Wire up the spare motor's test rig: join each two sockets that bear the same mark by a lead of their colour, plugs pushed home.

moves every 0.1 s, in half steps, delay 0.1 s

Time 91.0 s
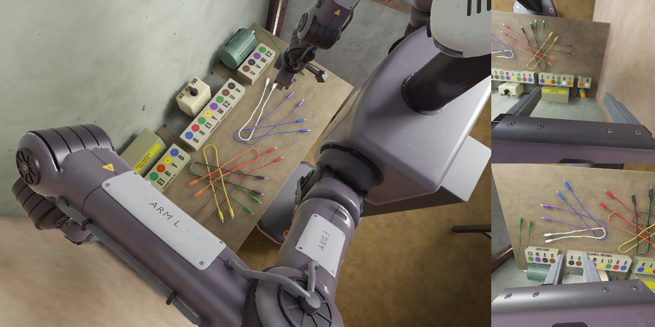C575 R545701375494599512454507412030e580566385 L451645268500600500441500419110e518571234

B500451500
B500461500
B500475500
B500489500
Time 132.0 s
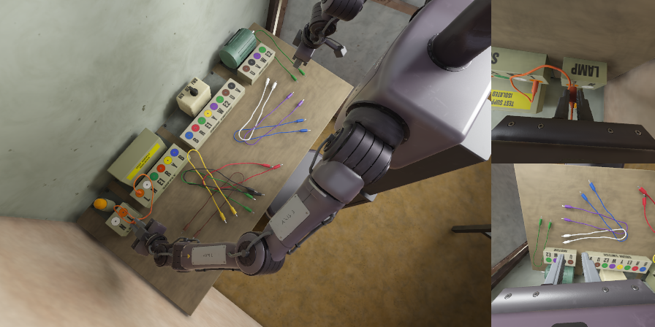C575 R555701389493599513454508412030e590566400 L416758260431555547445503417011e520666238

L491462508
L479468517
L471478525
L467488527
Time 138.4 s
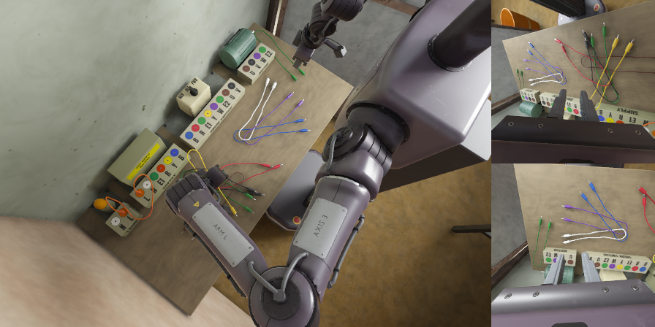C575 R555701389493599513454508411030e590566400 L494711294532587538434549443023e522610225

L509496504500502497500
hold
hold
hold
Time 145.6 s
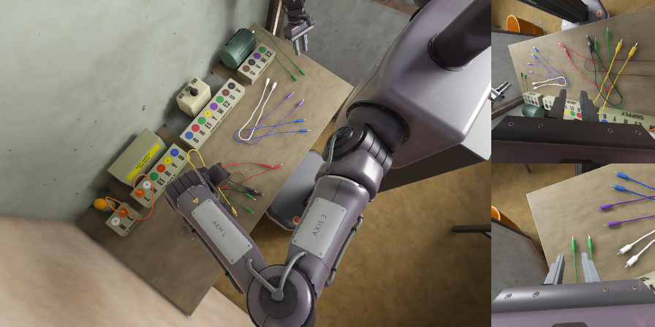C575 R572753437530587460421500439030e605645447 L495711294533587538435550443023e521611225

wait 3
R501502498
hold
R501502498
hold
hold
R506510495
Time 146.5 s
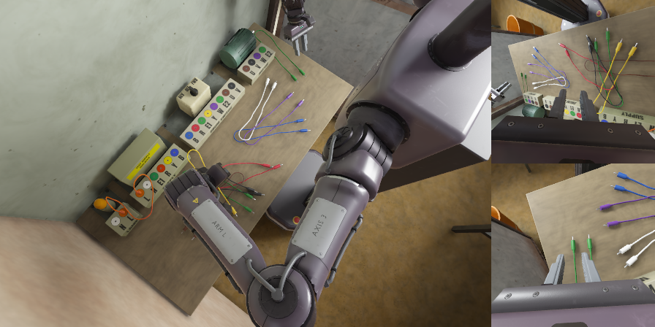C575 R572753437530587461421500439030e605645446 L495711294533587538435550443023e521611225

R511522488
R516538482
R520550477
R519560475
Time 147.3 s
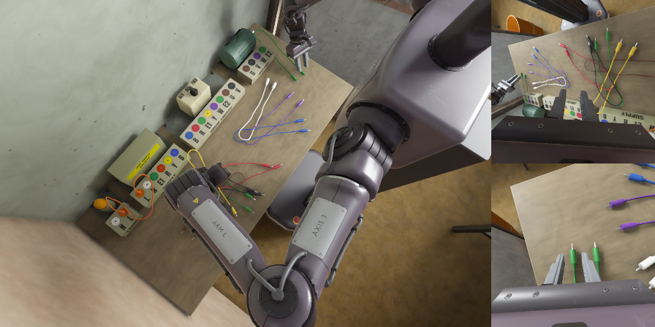C575 R578774429530587460421500439030e603657441 L495711294533587538435550443023e521611225

R505528496
R503514500
hold
hold
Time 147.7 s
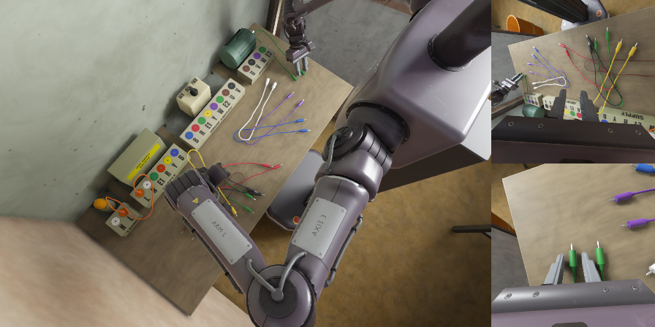C575 R578778429530587460421500439030e602660440 L495711294533587538435550443023e521611225

R501502498500500500470
hold
hold
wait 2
R502502501
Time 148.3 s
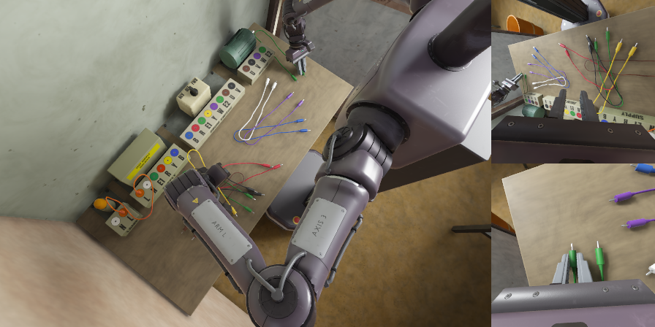C575 R578778429531587460421500439011e602660440 L495711294533587538435550443023e521611225

hold
hold
R500486500502500501500
R497466498503498502500
R484444495504498508500
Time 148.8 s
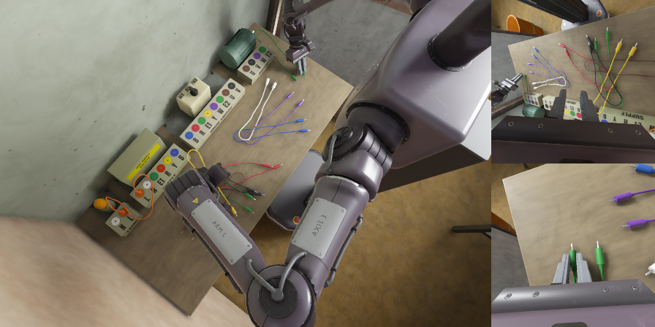C575 R578775429530587461421500439011e604657442 L495711294533586538435550443023e521611225

R464428488503498515500
R435426480496496522500
R412436470491496526500e500468510
R406448456495498534500e510476510
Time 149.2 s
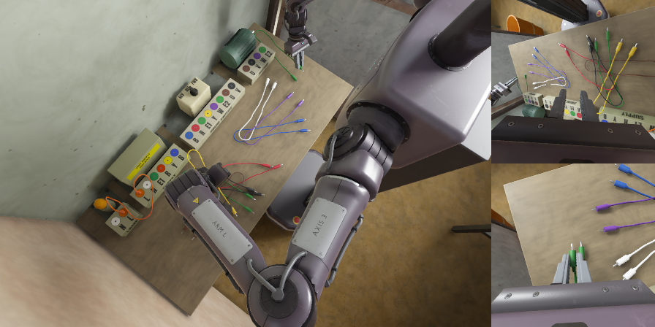C575 R567760425519590462423489437011e609648447 L495711294533587538435550443023e521611225

R414458442502500540500e533484513
R431464432513504545500e555490514
R446468426519506547500e557496511
R455470423524508548500
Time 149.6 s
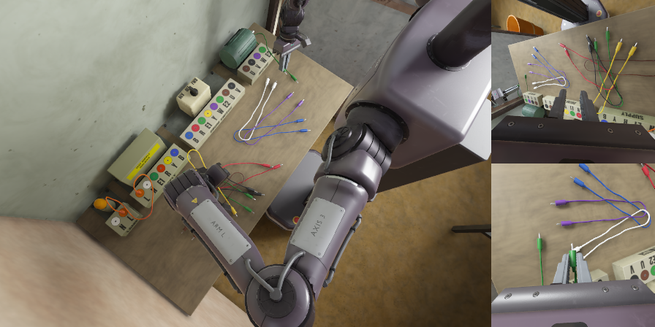C575 R549750412491594467429470436011e618646450 L495711294533586538435550443023e521611225

R455472423525510549500
R456476426528510546500
R453480429532508544500e488532489
R447486437538508539500e456540482
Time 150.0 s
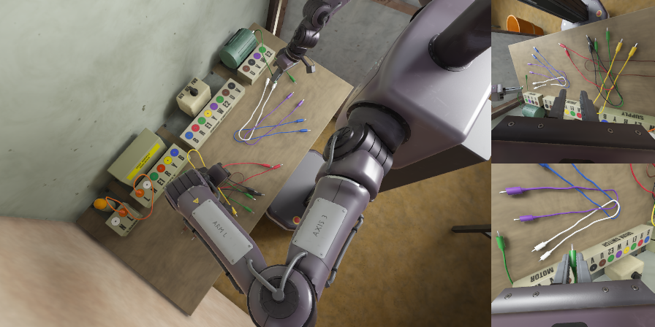C575 R538744395456589487438459433011e621651448 L495711294533587538435550443023e521611225

R442490448543508533500e427546470
R435502463547506524500e402544458
R427512480552504514500e387540444
R418518492554504506500e392540430
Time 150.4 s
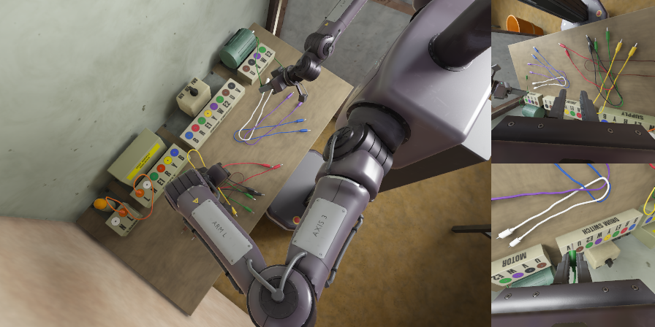C575 R524743385438576518442470424011e601660439 L495711294533587538435550443023e521611225

R410520502552504502500e402538420
R402520503544504506500e406522416
R395522503535502514500
R404532507526500515500
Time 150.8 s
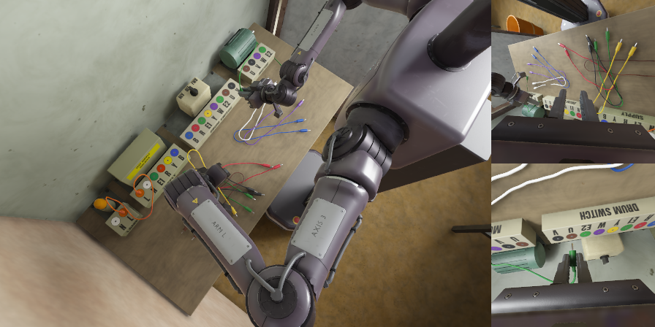C575 R503746385436562545440496420011e580666420 L495711294533587538435550443023e521611225

R422542513516498512500
R452540514507498508500
R479536511502498504500
R497522508502498501500
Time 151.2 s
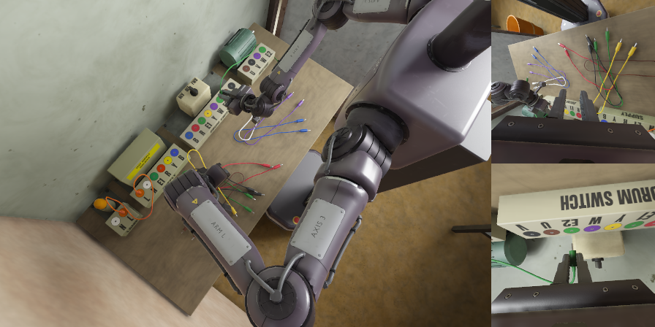C575 R488754387431551551440500420011e574668408 L495711294533587538435550443023e521611225

R500508503
hold
hold
hold
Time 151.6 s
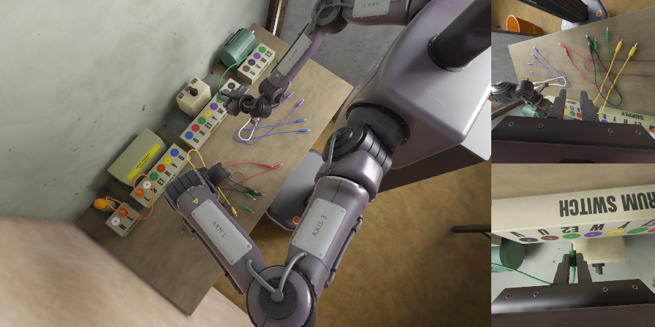C575 R487756388430551551441500419011e573669407 L495711294533586538435550443023e521611225

hold
R504502501
R506502502
hold
hold
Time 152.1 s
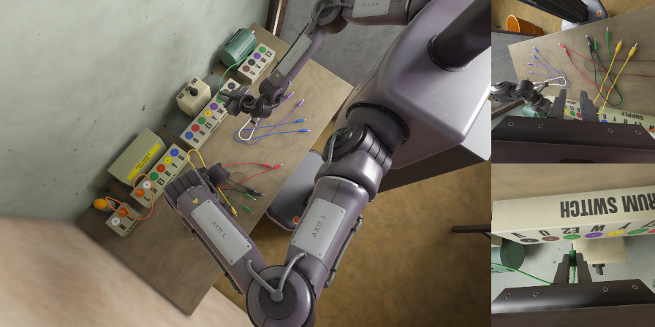C575 R488756388430551551441500419011e573669408 L495711294533586538435550443023e521611225

hold
R500504500
R498510499502500501500
R500512500
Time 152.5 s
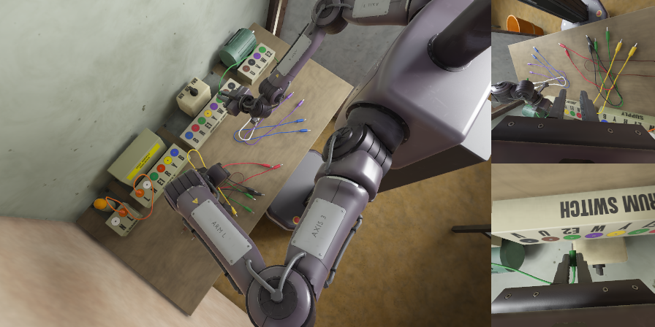C575 R487757388430550551441500419011e573669407 L495711294533586538435550443023e521611225

R501512498
R503514500
R503514500
R503514502
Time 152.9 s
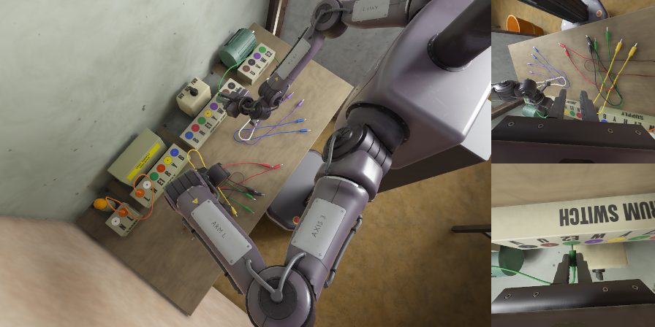C575 R487760388430550551441500419011e573671404 L495711294533587538435550443023e521611225

R503516500
R503520500
R504520498
R506522499
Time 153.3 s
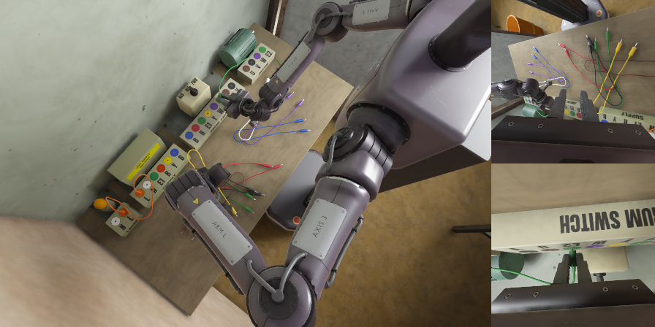C575 R487762388430549552440500420011e574672402 L495711294533587538435550443023e521611225

R506524499
hold
hold
R503510500
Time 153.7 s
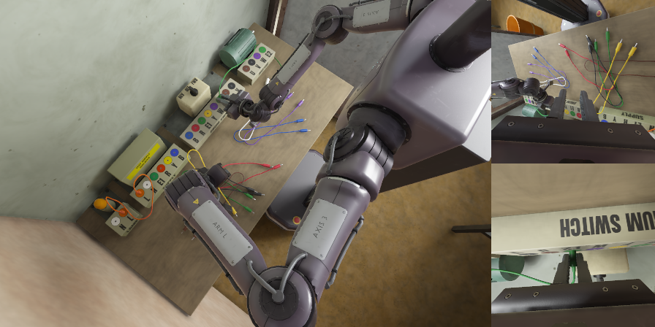C575 R487763388430548552440500420011e574673401 L495711294533587538435550443023e521611225

R503504500
R502500501
R502498501
hold
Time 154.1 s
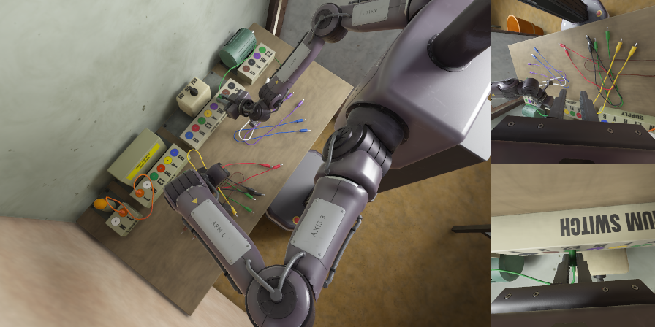C575 R487763388430550551441500419011e574672403 L495711294533586538435550443023e521611225

hold
hold
R502496501502500501513
hold
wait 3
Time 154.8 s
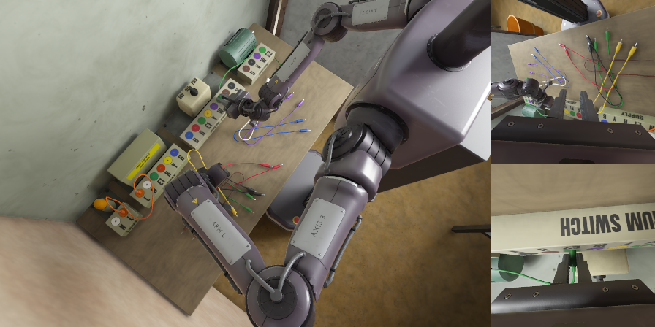C575 R487763388430550551441501419014e574672403 L495711294533586538435550443023e521611225

hold
R507502498
R513494493
R527482488498500499500e499484524
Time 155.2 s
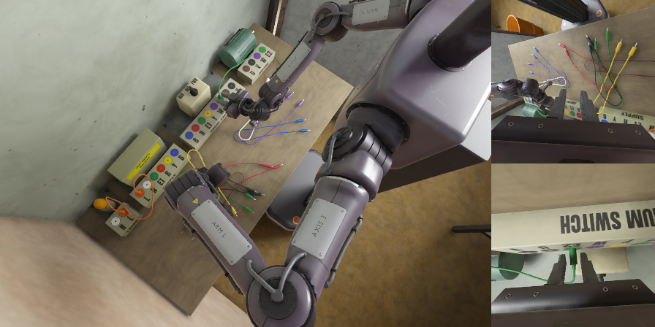C575 R487762388430550552441501419024e574672404 L495711294533586538435550443023e521611225

R549470485491500496500e507474550
R570462488485502493500e525476572
R585460507479502491500e548474592
R598462527472500491500e567464607
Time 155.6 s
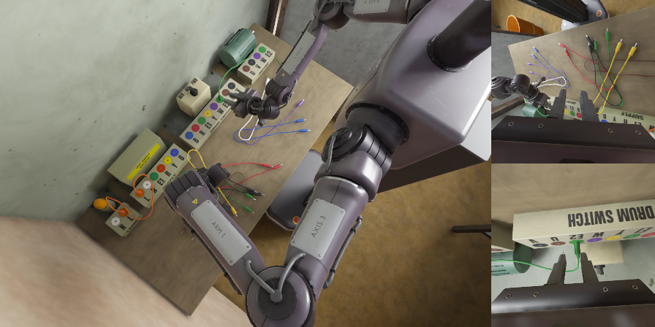C575 R499755385432557547441496420024e579666419 L495711294533586538435550443023e521611225

R601466542468498493500e581454608
R599472548466498492500e593448599
R598476550464500490500e607446587
R596478548464500488500e623448573
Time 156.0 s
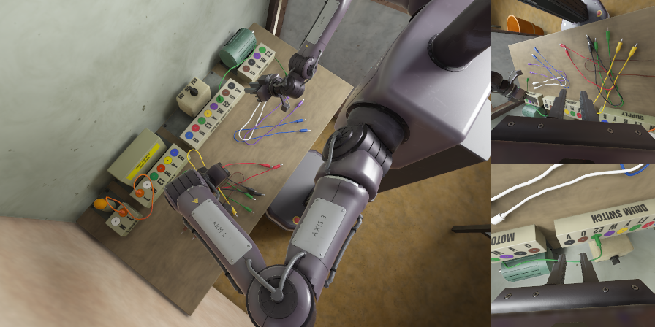C575 R521747394437571531441481422024e599655441 L495711295533586538435550443023e521611225

R595484550462500481500e629448558
R588490547461500475500e616452539
R575500540461502465500e577460521
R563512530463502456500e529466512
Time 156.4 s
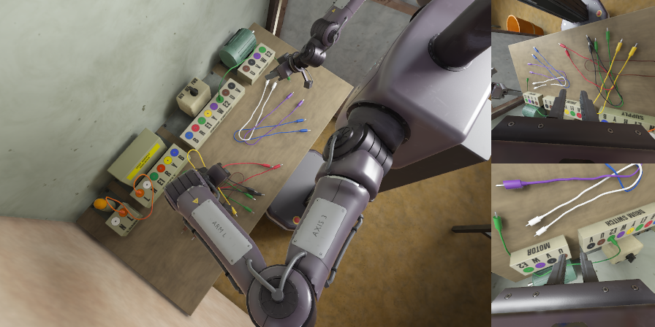C575 R540743405449586508436469429024e623644450 L495711294533586538435550443023e521611225

R545520527466504452500
R532526527469506449506
R525534539469510451500
R522540554470516454500
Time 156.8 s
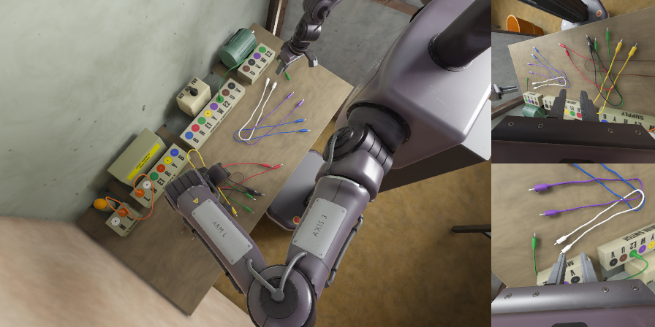C575 R549748411482597486424477439024e617642450 L495711294533587538435550443023e521611225

R522546570473520459500
R522546577477520465500e439520481
R529546565475516466500e432524473
R529538547477510470500
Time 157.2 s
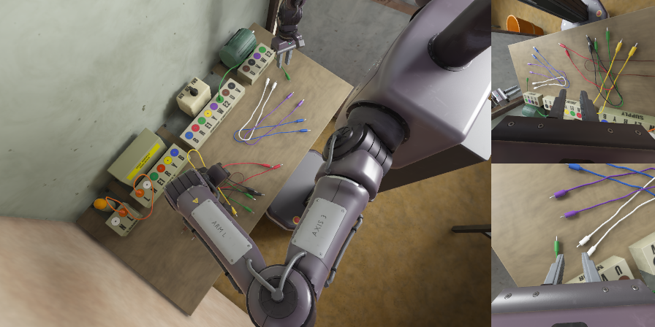C575 R554757426508594466412491454030e604647446 L495711295533587538435550443023e521611225

R525530529483506477500
R515520517488504486500
R508512509495502494500
hold
